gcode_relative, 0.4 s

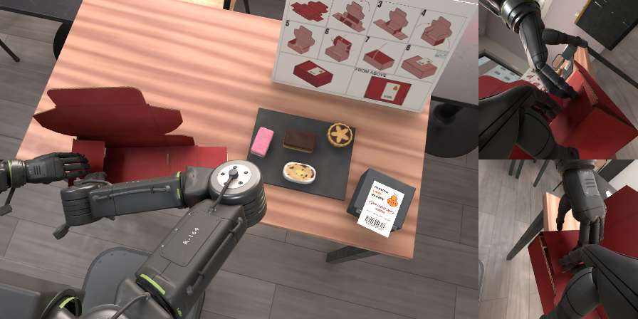R 301 0 891, -9 -21 -97, 65 73 -22, 81, tips 13 -10 103, 18 90 104, 4 90 105, -10 90 103, -24 87 86. L 352 91 879, 35 -27 -90, -28 89 -37, 52, tips 12 -7 104, 18 -72 105, 4 -72 105, -10 -73 102, -23 -73 92. Base. Camera 194 -362 1812, 29 8 -95, 23 -97 -1

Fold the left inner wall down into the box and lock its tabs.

T1 G91 G1 X-0.3 Y-0.3 Z0.1 A0.0 B0.0 C0.0 S80.5
T2 G91 G1 X1.8 Y-6.4 Z-18.3 A0.2 B0.1 C-0.2 S52.4
